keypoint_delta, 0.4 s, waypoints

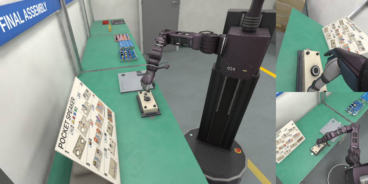R 40 535 795, 0 100 0, -51 0 -86, 70, tips 14 -16 101, 13 96 101, 5 36 63, -8 34 55, -18 33 50. Base. Camera 624, -3 56 83, 100 5 0

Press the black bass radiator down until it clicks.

R521462502495500493504500508t499506502i499494503r500500500l500500500 B500500500
